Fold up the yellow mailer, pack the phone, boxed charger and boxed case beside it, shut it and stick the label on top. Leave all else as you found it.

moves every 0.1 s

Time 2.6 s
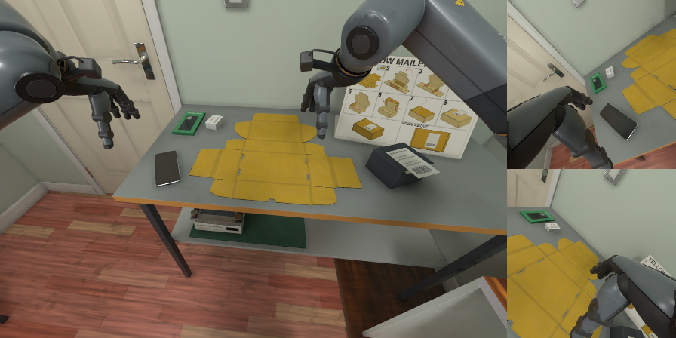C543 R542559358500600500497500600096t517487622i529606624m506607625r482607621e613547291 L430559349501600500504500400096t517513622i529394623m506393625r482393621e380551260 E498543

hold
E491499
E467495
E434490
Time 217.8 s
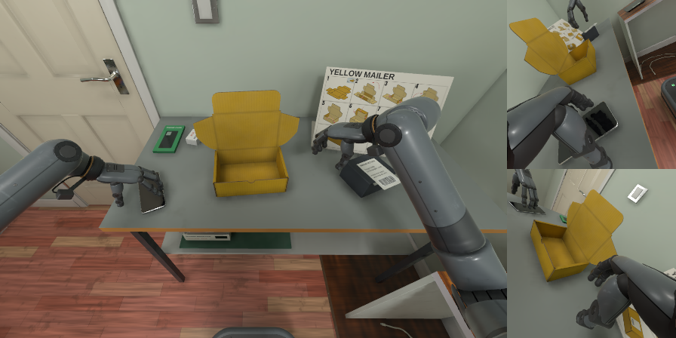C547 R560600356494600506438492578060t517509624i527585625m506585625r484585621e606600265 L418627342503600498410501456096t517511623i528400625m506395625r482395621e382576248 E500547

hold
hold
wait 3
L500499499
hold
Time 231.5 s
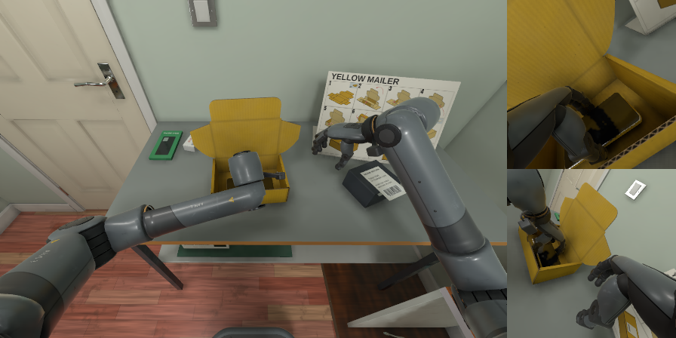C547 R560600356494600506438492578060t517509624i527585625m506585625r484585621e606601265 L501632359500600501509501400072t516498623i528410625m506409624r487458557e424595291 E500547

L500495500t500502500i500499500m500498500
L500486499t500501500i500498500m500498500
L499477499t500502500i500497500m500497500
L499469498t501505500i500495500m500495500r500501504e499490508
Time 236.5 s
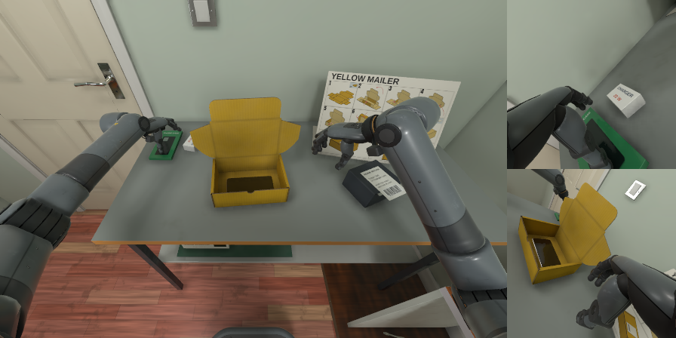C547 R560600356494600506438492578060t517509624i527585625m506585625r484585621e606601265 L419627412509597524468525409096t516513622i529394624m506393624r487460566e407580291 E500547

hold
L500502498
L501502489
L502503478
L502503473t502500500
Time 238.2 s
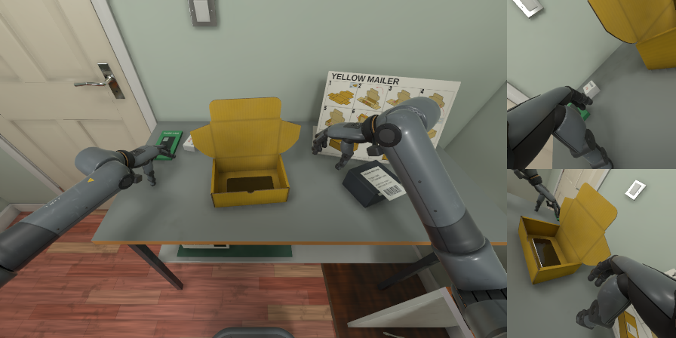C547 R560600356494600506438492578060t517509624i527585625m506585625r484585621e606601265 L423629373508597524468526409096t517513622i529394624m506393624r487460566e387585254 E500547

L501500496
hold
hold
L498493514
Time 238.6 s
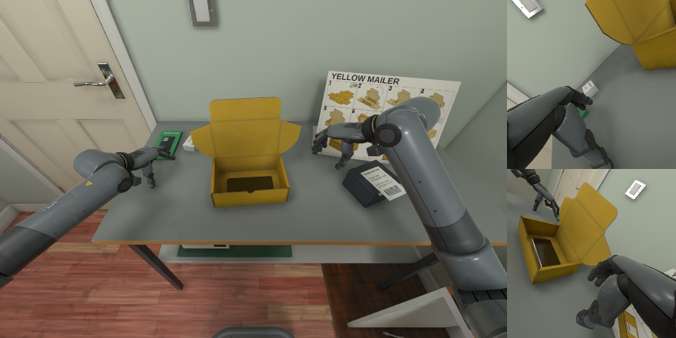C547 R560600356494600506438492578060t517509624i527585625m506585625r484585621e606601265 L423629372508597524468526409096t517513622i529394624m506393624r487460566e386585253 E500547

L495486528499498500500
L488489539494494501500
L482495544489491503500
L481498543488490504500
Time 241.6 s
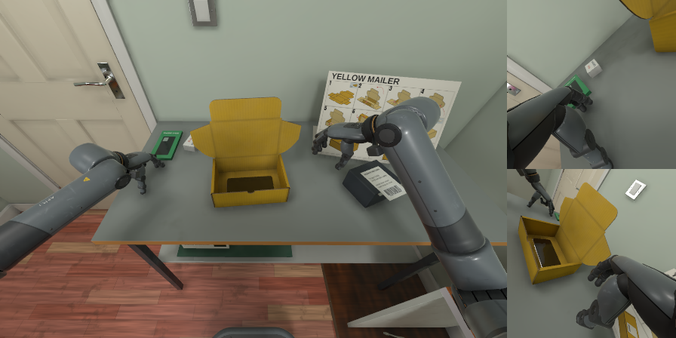C547 R560600356494600506438492578060t517509624i527585625m506585625r484585621e606601265 L415632366501600506484506402096t517513622i529394624m506398626r487460566e385582253 E500547

L502502478
L502503481
L502502489
hold
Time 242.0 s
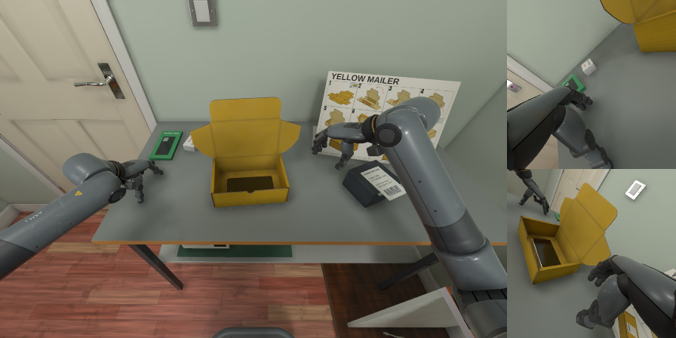C547 R560600356494600506438492578060t517509624i527585625m506585625r484585621e606601265 L416633359501600506483506402096t517513622i529394624m506393625r487460566e383580247 E500547

hold
hold
L500486501501501500500
L499473503501504501500
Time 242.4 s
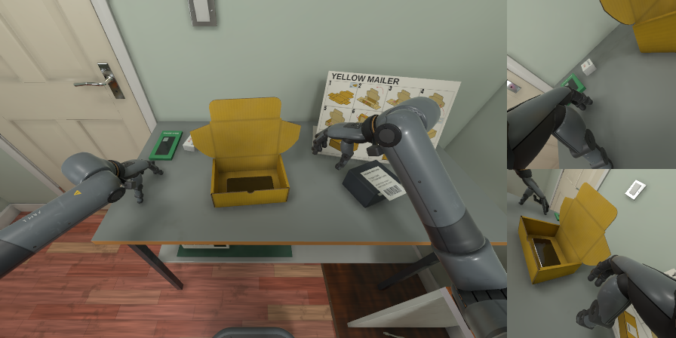C547 R560600356494600506438492578060t517509624i527585625m506585625r484585621e606601265 L416630358501600506483506402096t517513622i529394624m506393625r487460566e383579247 E500547

L500477509503509503500
L500488515505514504500
L499496517505517504500
L499498517506518504500
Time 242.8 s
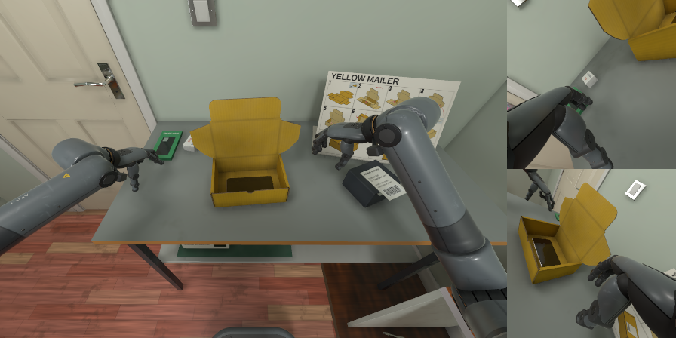C547 R560600356494600506438492578060t517509624i527585625m506585625r484585621e606601265 L416624364497599512464510407096t517513622i529394624m506393625r487460566e381574251 E500547

L500499516506517505500
L500499517506517505500
L501499517506517504500
L500499516506517505500
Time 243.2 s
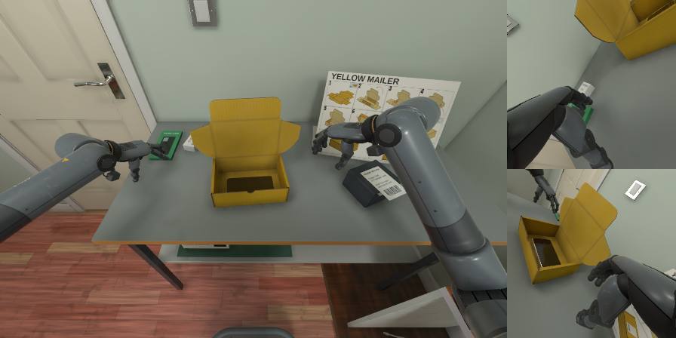C547 R560600356494600506438492578060t517509624i527585625m506585625r484585621e606601265 L416624372495597522440514421096t517513622i529394624m506393625r487460566e383574258 E500547

L499499516505517505500
L500499517505518505500
L500500516506517505500
L500499517506517505500
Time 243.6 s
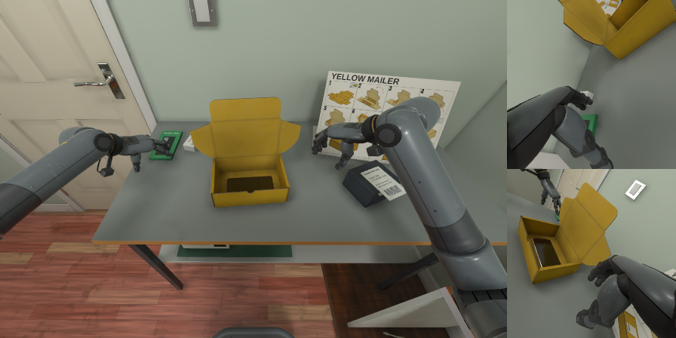C547 R560600356494600506438492578060t517509624i527585625m506585625r484585621e606601265 L416623380495595531421515441096t517513622i529394624m506393625r487460566e386575265 E500547

L499499516505517505500
L499499516505518505500
L499499517506518505500
L499499517506517505500
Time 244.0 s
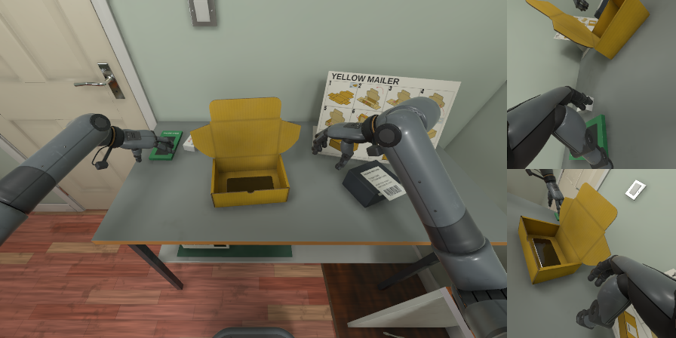C547 R560600356494600506438492578060t517509624i527585625m506585625r484585621e606601265 L415623387498591540407513466096t517513622i529394624m506393625r487460566e392577275 E500547

L499499517505517505500
L499499517505517505500
L499499517506517505500
L499499515505516505500
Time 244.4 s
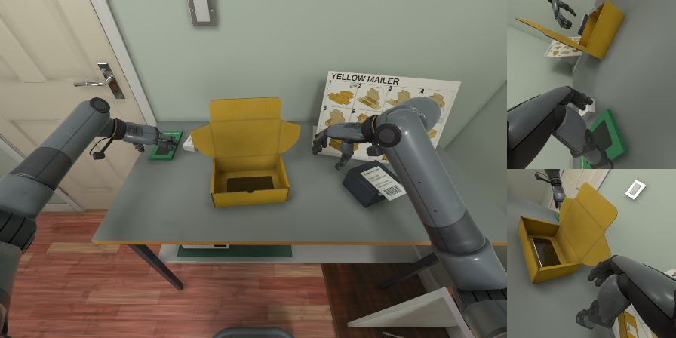C547 R560600356494600506438492578060t517509624i527585625m506585625r484585621e606601265 L415622395503588548401508492096t517513622i529394624m506393625r487460566e400576287 E500547

L500499509503510503500
hold
hold
hold
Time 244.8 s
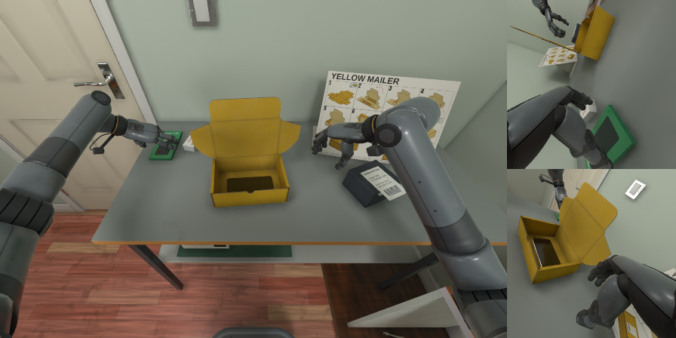C547 R560600356494600506438492578060t517509624i527585625m506585625r484585621e606601265 L415622398505586550400506501096t517513622i529394624m506393625r487460566e404574292 E500547

hold
hold
L499511500
L497521500
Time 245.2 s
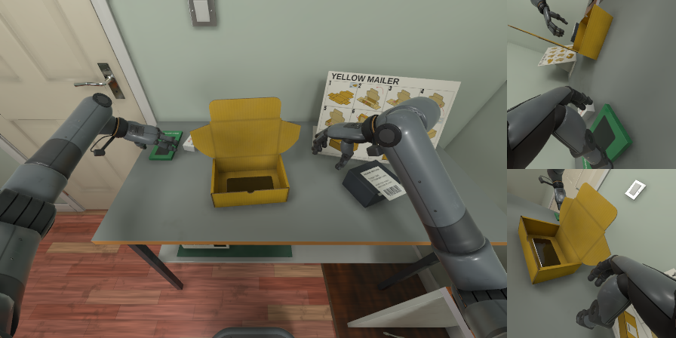C547 R560600356494600506438492578060t517509624i527585625m506585625r484585621e606601265 L415626398505587550400505501096t517513622i529394624m506393625r487460566e405574292 E500547

L497522500500499500500
L499518500
L499514499
L501509499
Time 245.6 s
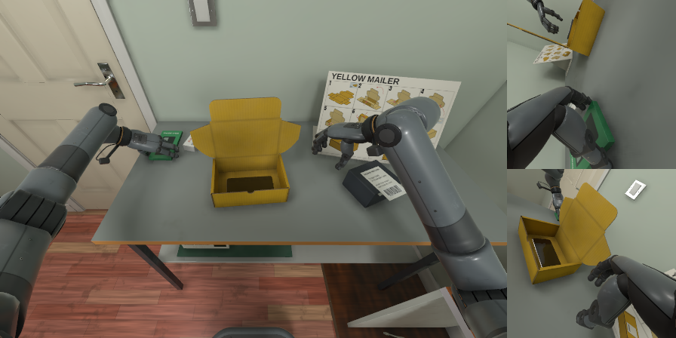C547 R560600356494600506438492578060t517509624i527585625m506585625r484585621e606601265 L414633397505586550400506500096t517513622i529394623m506393625r487460566e407577293 E500547

L500504500
L500503500
hold
hold
Lt500494502i499505501m500505500
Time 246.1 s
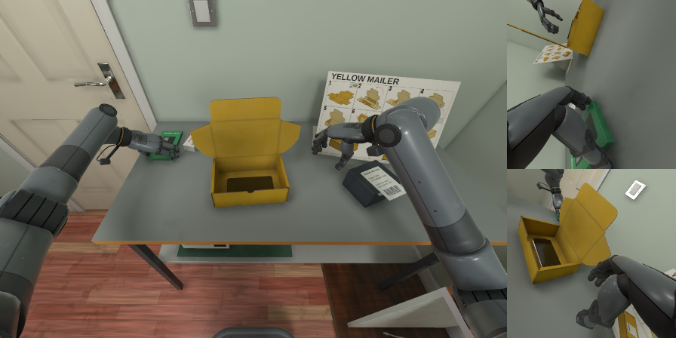C547 R560600356494600506438492578060t517509624i527585625m506585625r484585621e606601265 L414633398505586550400506500096t517513622i529394623m506393625r487460566e408577293 E500547

L500502500t500489502i499511501m500511500
Lt500488502i499512501m500511500
L499502500t500489501i499512501m500511500
Lt500497500i500505501m500500499
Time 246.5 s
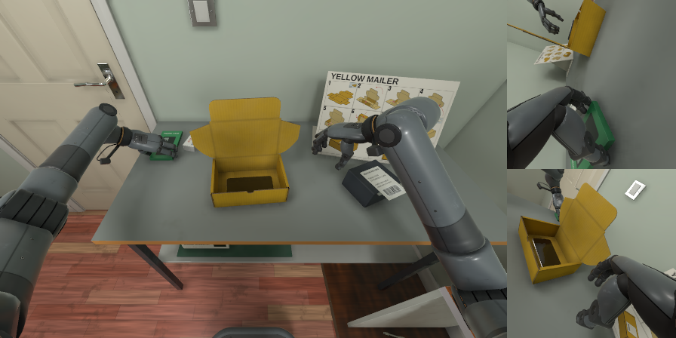C547 R560600356494600506438492578060t517509624i527585625m506585625r484585621e606601265 L414632398506586550400506500083t516503624i528401624m506405625r487460566e408577293 E500547

Lt500495501m500501500r500500499
L498503500t501490502i500505502m500503500r500500497
L499502500t501488502i500507502m500506501
L499502500i499508502r500500497
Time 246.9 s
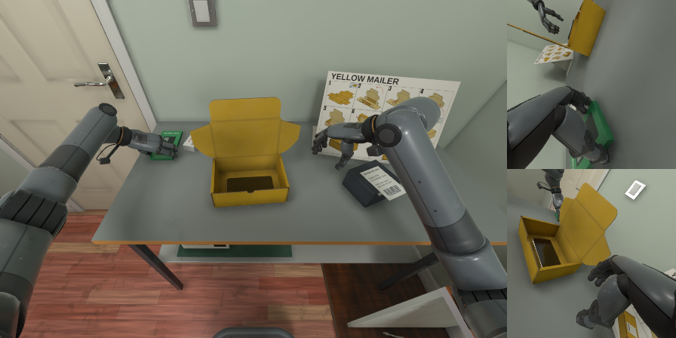C547 R560600356494600506438492578060t517509624i527585625m506585625r484585621e606601265 L414632398505586550400506500081t516501624i528400625m506405625r487460563e408577293 E500547

Lt501488501i499510501m500506500r500500497
L499502500
Lr500500497
hold
Lm500503501r500499497
L499501500
hold
Lr500499498
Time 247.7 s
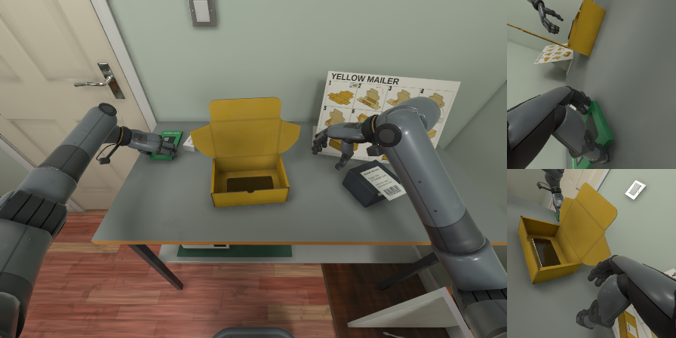C547 R560600356494600506438492578060t517509624i527585625m506585625r484585621e606601265 L414632398505586550400506500080t516500624i528401624m506407625r487458557e407577293 E500547

hold
hold
L500500494
L500500487
L501500480
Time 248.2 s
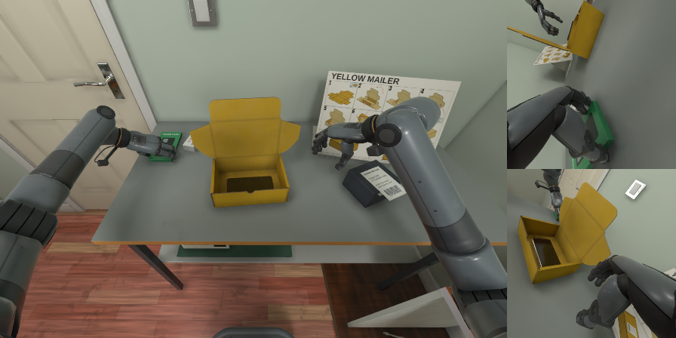C547 R560600356494600506438492578060t517509624i527585625m506585625r484585621e606601265 L414632394505586550400505500080t516501624i528401624m506407625r487458556e404578289 E500547

L502500475
L503500472
L503500471
L503500470
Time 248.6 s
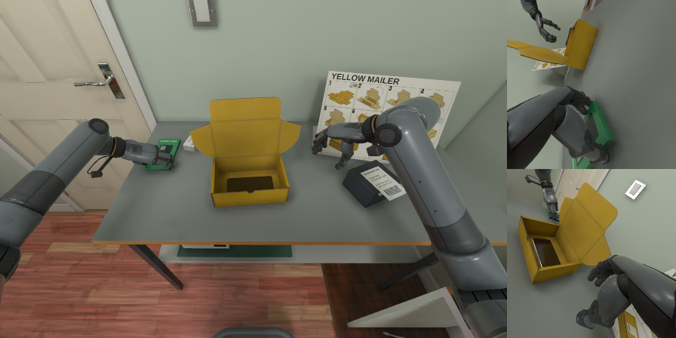C547 R560600356494600506438492578060t517509624i527585625m506585625r484585621e606601265 L416632382504586550400505500080t516501624i528401624m506407625r487458556e395582275 E500547

L503500470
L502500469e483496470
L502501469e484494471
L502501471e487494472
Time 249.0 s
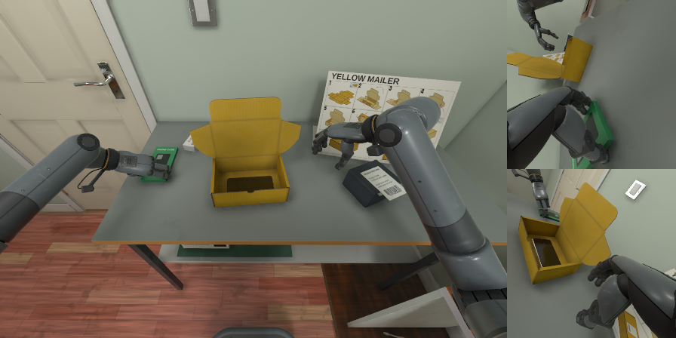C547 R560600356494600506438492578060t517509624i527585625m506585625r484585621e606600265 L417632368504586550400505500080t516501624i528401624m506407625r487458556e387580262 E500547

L503501471500500499500e489494473
L502500474
L502500478
L501500488
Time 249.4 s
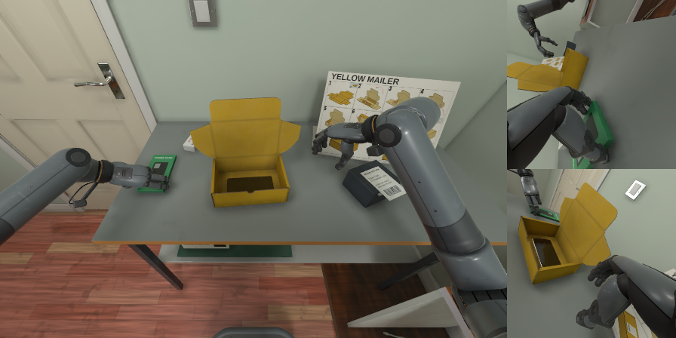C547 R560600356494600506438492578060t517509624i527585625m506585625r484585621e606601265 L418632358504586551400505500080t516501624i528401624m506407625r487458556e383578251 E500547

L500500497
L500501500
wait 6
Lt501494501i500504501m500501500
Lt500499500i500501500m500501500
Lt500501500i500499500m500499500
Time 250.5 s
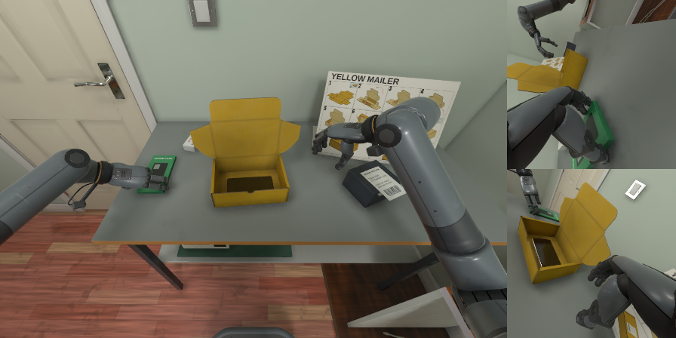C547 R560600356494600506438492578060t517509624i527585625m506585625r484585621e606601265 L418632358505586551400506500081t516502624i528401624m506407625r487458556e383578250 E500547

Lt500502500i500498500m500498500
Lt500502500i500498500m500497500
Lt500502500m500496500
Lt500507498i501494499m500486500r500501504
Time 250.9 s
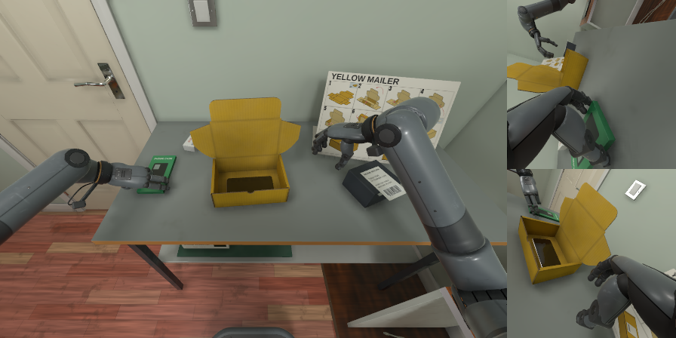C547 R560600356494600506438492578060t517509624i527585625m506585625r484585621e606601265 L418632358505586550400506500087t516504624i529398624m506404625r487458556e383578250 E500547

Lt501508498i500495499m500484499r500502506
L499500500m500489499r500502506
Lt501504499m500498500r500501506
hold
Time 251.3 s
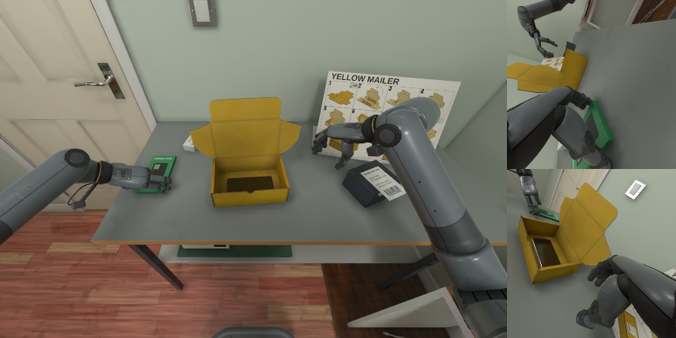C547 R560600356494600506438492578060t517509624i527585625m506585625r484585621e606601265 L418632358505586550400505500096t517512622i529395624m506391624r487460564e383578250 E500547

Lr500499503
Lm500501500
Lr500500501
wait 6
L500495501499500500500
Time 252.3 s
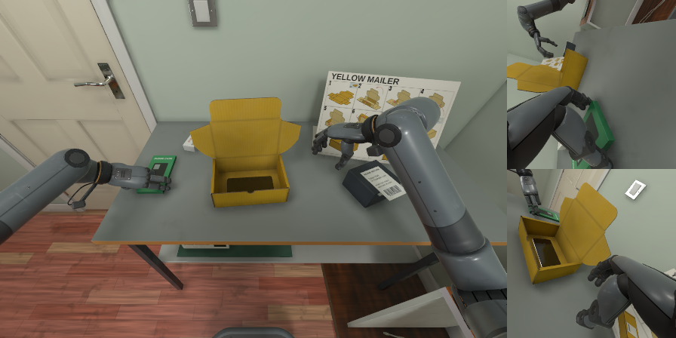C547 R560600356494600506438492578060t517509624i527585625m506585625r484585621e606601265 L418632358505586550400505500096t517512622i529395624m506393625r487460566e383578250 E500547

L500486503497500500500
L500483507493500501500
L500489513488500501500
L500495517485501501500
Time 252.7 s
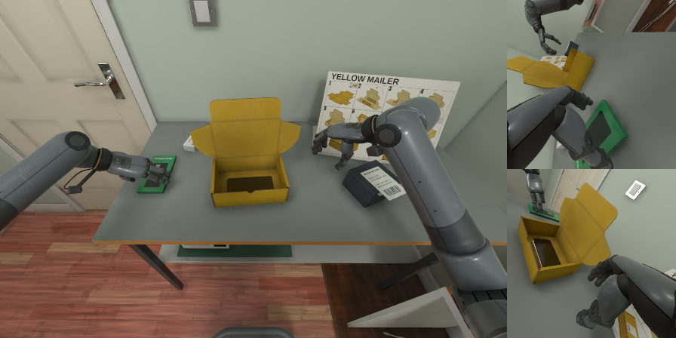C547 R560600356494600506438492578060t517509624i527585625m506585625r484585621e606601265 L417627361504592538400505500096t517512622i529395624m506393625r487460566e383576257 E500547

L501496519484501502500
L501497518484501502500
L500497517484501501500
L500496518484500502500
